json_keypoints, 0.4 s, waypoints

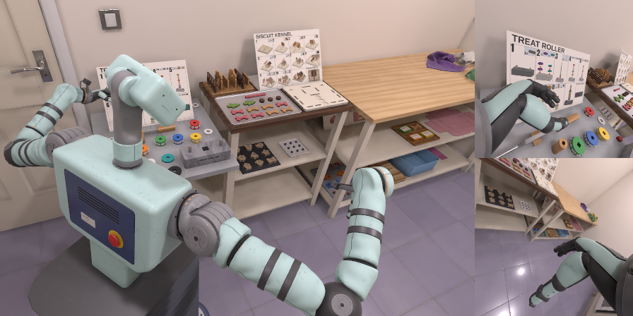R 430 -498 268, 0 0 -100, 100 0 0, 81, tips 13 -10 103, 18 89 104, 3 90 105. L 466 528 212, 53 -73 -43, -73 -66 20, 30, tips 13 -18 104, 20 -60 105, 5 -61 105. Base. Camera -288 -478 942, 67 35 -65, 52 -85 8
{"right": {"points": [429.9, -498.3, 388.0, 379.4, -498.1, 268.1, 480.0, -498.1, 268.0], "thumb": [12.6, -10.4, 103.3], "index": [17.8, 89.0, 104.3], "middle": [3.4, 89.6, 105.3]}, "left": {"points": [402.0, 615.3, 264.6, 447.8, 511.8, 217.5, 484.3, 544.7, 207.4], "thumb": [12.8, -17.7, 104.2], "index": [19.7, -60.2, 105.1], "middle": [5.3, -60.8, 105.3]}, "base": [0.0, 0.0, 0.000]}

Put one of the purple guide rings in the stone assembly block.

{"right": {"points": [430.1, -498.4, 387.9, 379.5, -498.1, 268.1, 480.1, -498.2, 267.8], "thumb": [12.6, -10.3, 103.3]}, "left": {"points": [377.0, 741.1, 175.7, 449.5, 642.5, 169.0, 478.7, 678.2, 148.6], "thumb": [12.9, -17.3, 104.6], "index": [19.7, -60.0, 105.6], "middle": [5.3, -61.0, 105.3]}}
